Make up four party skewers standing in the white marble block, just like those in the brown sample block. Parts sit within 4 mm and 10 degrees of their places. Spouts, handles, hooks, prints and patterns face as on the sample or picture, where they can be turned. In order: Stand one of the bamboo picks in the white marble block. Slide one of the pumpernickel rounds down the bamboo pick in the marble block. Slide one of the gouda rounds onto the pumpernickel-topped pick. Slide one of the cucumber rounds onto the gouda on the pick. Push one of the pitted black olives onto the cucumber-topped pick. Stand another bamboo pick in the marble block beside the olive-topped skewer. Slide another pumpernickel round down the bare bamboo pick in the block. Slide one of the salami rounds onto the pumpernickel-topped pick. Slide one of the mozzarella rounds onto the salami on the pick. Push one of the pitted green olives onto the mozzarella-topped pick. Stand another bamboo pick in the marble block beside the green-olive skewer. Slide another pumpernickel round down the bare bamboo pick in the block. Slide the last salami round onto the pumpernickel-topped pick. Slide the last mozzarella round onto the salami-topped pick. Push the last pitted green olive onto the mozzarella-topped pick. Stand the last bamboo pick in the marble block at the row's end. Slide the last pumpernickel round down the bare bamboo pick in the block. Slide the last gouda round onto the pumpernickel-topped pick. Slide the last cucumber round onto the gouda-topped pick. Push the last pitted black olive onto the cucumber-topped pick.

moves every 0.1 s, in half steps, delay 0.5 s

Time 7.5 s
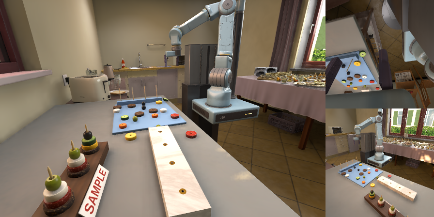C519 R523516528500600500597500524072e599435514

hold
R496502494
R489506482
R475514463
R464522443504500500460
R456526431510498502460
R452526426518498505460
R452524426524498507463
R452524426526496507500
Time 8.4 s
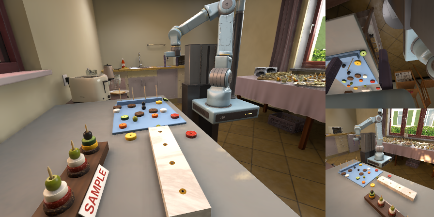C519 R521517525500600500597500524072e597435513

R454524427528496509500
R452526426528498509500
R454526427528498509500
R452526426528496507500
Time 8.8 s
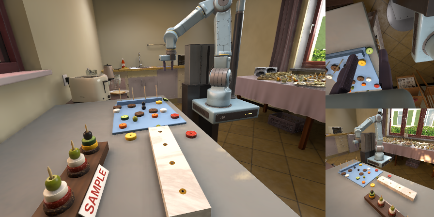C519 R511522510498599511597500525032e586432501

R452526428526496507500
R452528430526498509500
R452530432526496509500
R450536432528496509500
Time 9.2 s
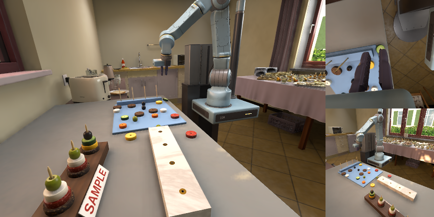C519 R501527494491595531596500527016e574433481

R448542444524498509500
R449548458518498507500
R461544479512498504500
R476532499
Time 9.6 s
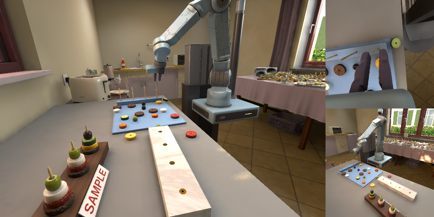C519 R490533478485586549596500529016e565440456

R490518508
R496506506500500500500
R500502500
hold
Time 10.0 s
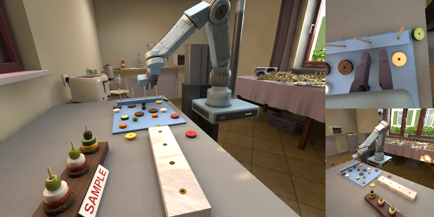C519 R479543467480575562595500531016e556454434

hold
R492508506
R477520515
R473528523
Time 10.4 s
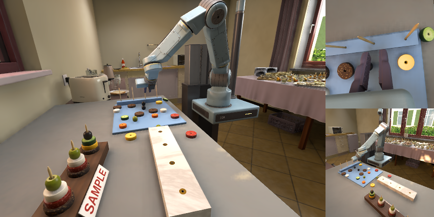C519 R477546467479574564595500531016e552458430

R483530525500498502500
R491522520500498502500
R494510510
R496504504
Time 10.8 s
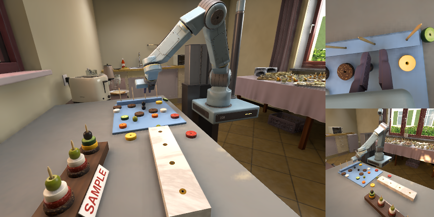C519 R476548468479574563595500531016e551459430

hold
R500500500
R500498500500500500484
hold
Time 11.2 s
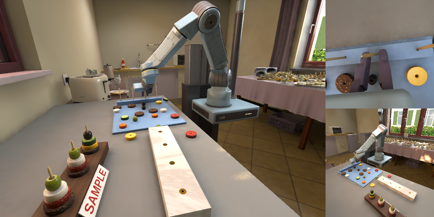C519 R472553473478574563595501532016e545463429

R500500500
hold
hold
hold
hold
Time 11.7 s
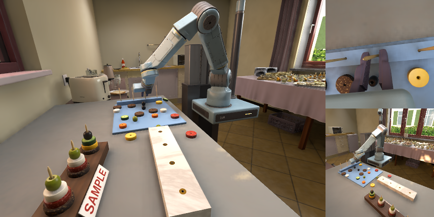C519 R472553473478574563595501532016e544463430

hold
hold
hold
R502498500
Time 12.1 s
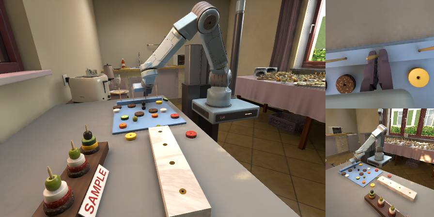C519 R471553473478574563595501532003e544463430

R502486500
R500470498
R502454494
R504446486e532474511
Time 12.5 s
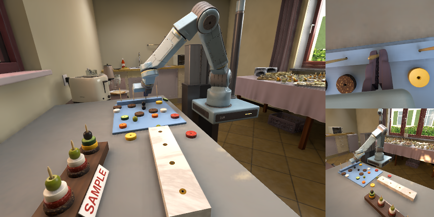C519 R471553473478574563595501532002e544463430

R513458458500498500500
R520480431500496500500
R525494413502494500500
R525500405502490500500
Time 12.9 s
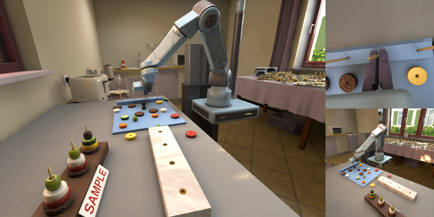C519 R472550473478574563595501532002e546461431

R523504401500490500500
R523504401500490500500
R523504401500490498500
R523502401500490500500e529518469
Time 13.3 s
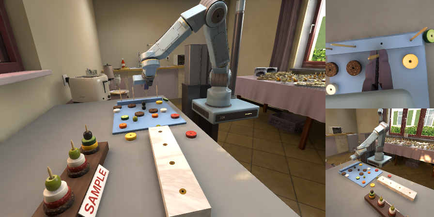C519 R474541464477574563594501534002e553457431

R523504399500490500500e529522467
R523504401500490500500e525522469
R523504401498488500500e521524471
R523504399498488500500
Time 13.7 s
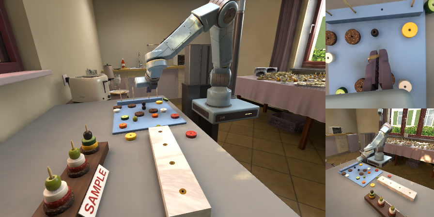C519 R480542442472574561591501541002e561459424

R523502401500490500500
R521502401500490500500
R521504401500490500500
R521504401500490500500
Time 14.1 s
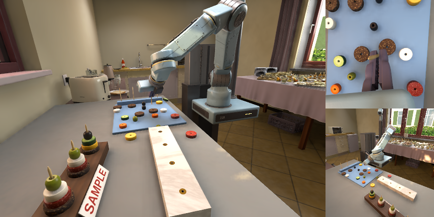C519 R485542420468574559588501547002e567464418

R523502401500490500500
R523502401500490500500
R521504405500492500500
R519504413500494500500
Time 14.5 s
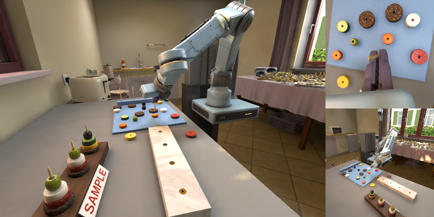C519 R490543398463574556584501555002e570470411

R514502434
R507500460
R503500482
hold
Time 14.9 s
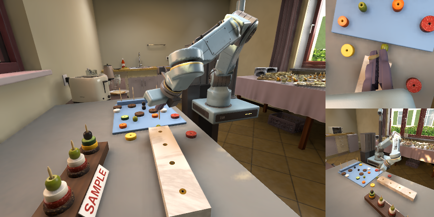C519 R496544376458574553579501561002e571480404

hold
hold
R500500500
R498500502
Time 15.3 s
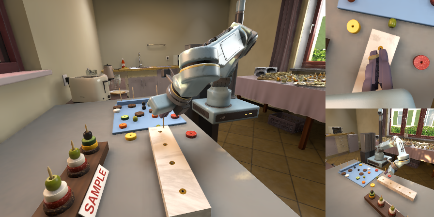C519 R499544361457574552577501563002e569490399

R492504510498500498500
R485508518
R485510518498500498500
R490514514
R494514508
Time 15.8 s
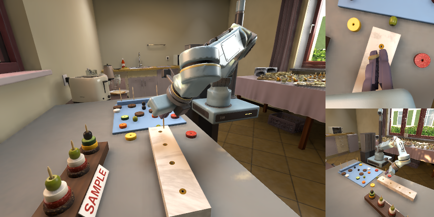C519 R499544360457574552577501563002e568491399

R498514502
R500514500
R500512500
R500508500
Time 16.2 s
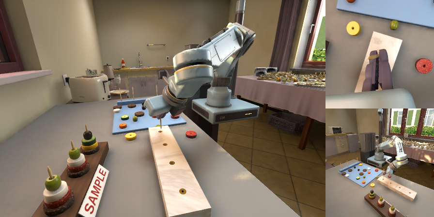C519 R496546364458575551577500563002e567489400

hold
hold
hold
R500510500
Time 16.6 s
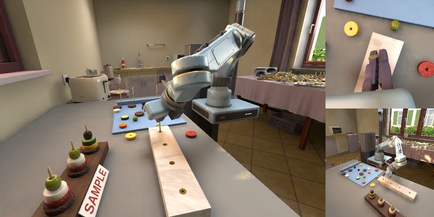C519 R496549364458575551577500563002e567489400

R500522500e506512492
R500524500
R502518500500500500512
R500508500
hold
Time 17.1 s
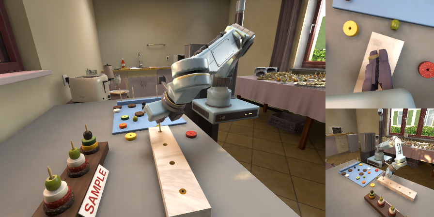C519 R496550364458575551577500563002e567490399

hold
hold
hold
R508490494
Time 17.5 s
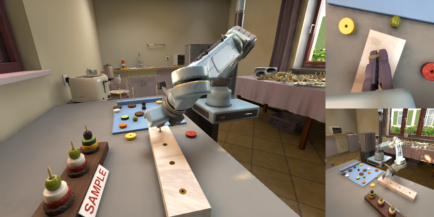C519 R496554364458575551577500563004e568492398

R516476489
R525454479
R527436475
R522436487500502500500
R510446506500504500536
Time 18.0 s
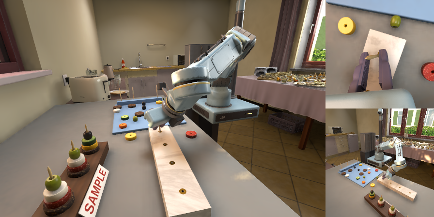C519 R496554364458575551577500563018e567492398

R491460540502504500500
R478472569502504500500
R471486587500504500500
R467496593500506502500
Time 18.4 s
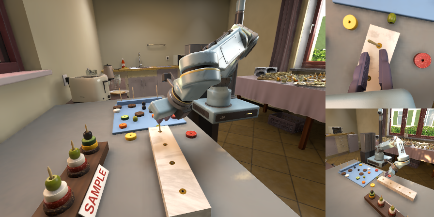C519 R501545360458575551577501563018e570490399

R465504593502506502500
R463510591502506500500e493470526
R463518589500506500500e489478522
R461526589
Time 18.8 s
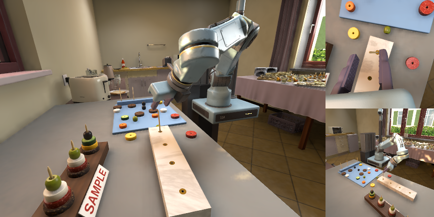C519 R500536368459575552579500561044e571481403

R461536583500504500500
R459544579502506500500
R462550571502506500500
R468550561
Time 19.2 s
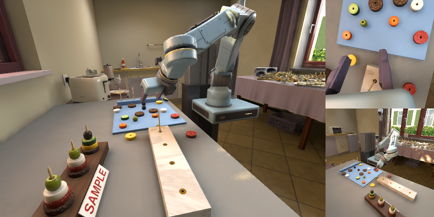C519 R492536388461574555582500558054e571471410

R477540543
R485528526
R494514512
hold
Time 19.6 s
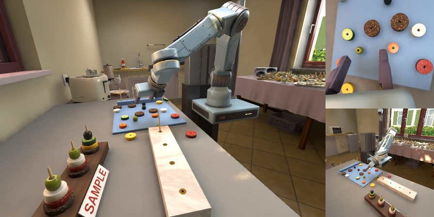C519 R483544407464574556584500554054e565469413

hold
hold
R494516508500498502500
R489534516500494502500
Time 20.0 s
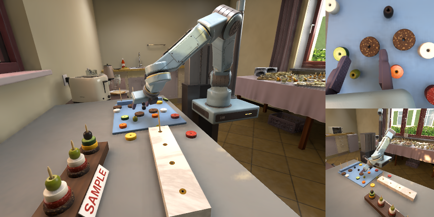C519 R477553417464574557585500553054e560471413

R487540518500494500500
R489534516500496500500
R490524510
R490510500
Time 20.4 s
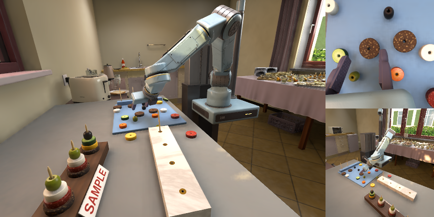C519 R477553418464574557585500553054e559471413

hold
R498500498
R500500500
hold
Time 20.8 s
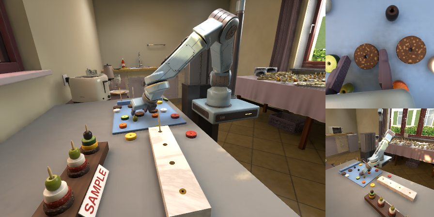C519 R474561422462574556583501556054e557475412

R500500500500498500492
R500500500
hold
hold
hold
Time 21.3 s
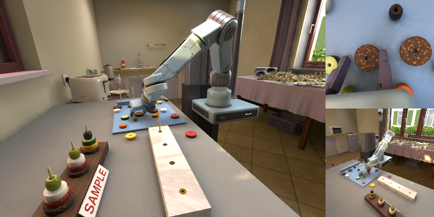C519 R473562421462574556583501556054e556476412

hold
hold
R500500500500500500497
R500500500500500500497
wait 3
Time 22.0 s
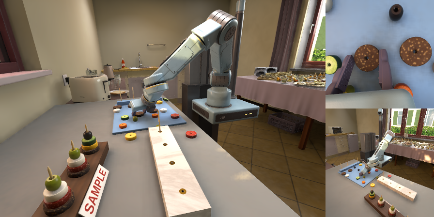C519 R473562421461574555582501557046e556476412

hold
R504488494
R508474486
R517454473
R523440461
R532432449e538478503
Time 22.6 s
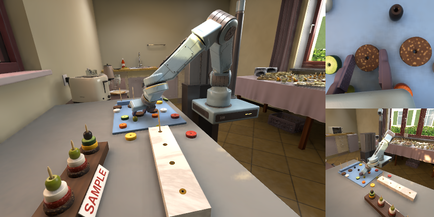C519 R473562421461574555582501557043e556476412

R534436439
R538444431
R538450427
R541458421
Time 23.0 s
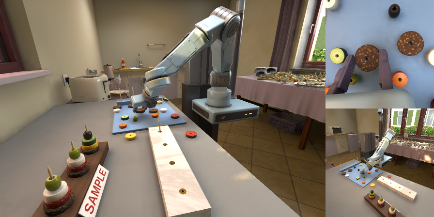C519 R476555417461574555582501557043e558473413

R541466419
R539474417
R541480413
R541486413
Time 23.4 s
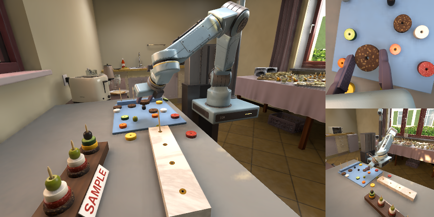C519 R484541403461574555582501557043e566469413

R541488415
R539494419500502500500
R534500425
R524510447
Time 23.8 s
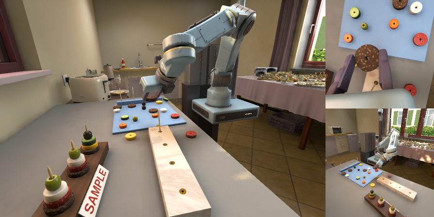C519 R493534385461574555582501557043e571472410

R513516472
R504510490
hold
hold
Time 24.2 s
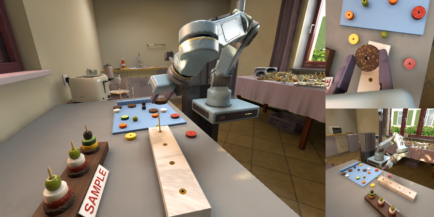C519 R502532366461574555582501557043e571481403

R500500500
R498500502
R487502516
R475502529
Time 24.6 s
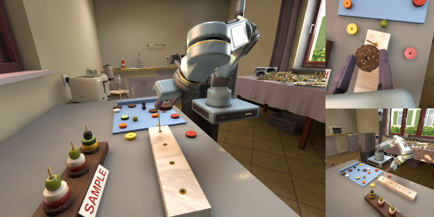C519 R505534360461574556583501556043e570488399

R473504533
R477510527e502490506
R487516516
R498518504
R502516500
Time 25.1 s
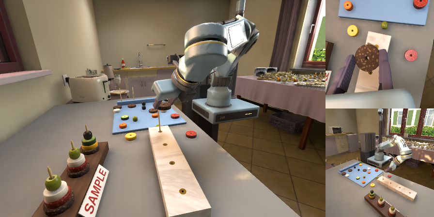C519 R503535363461574555583501556043e570487400

R502514500500500500510
hold
hold
R500500500
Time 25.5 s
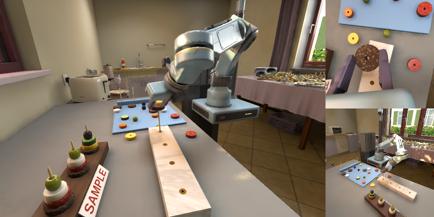C519 R499537367461574555583501556043e570485401

R500498500
R502480502
R502464502500500500463
R488476492
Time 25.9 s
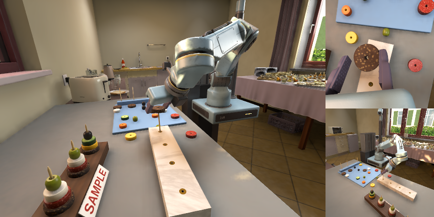C519 R499539367461574556583501556053e570486401

R473498483
R476506487
hold
hold
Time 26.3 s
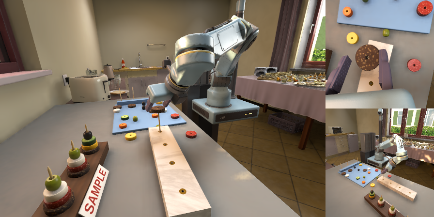C519 R500536367461574555583501556053e570485401

R500502500500500500496
hold
hold
hold
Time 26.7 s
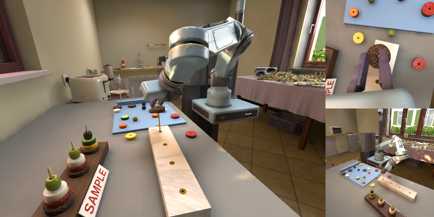C519 R496535365461574556583501556016e566488401

hold
hold
R500508500
R500522502
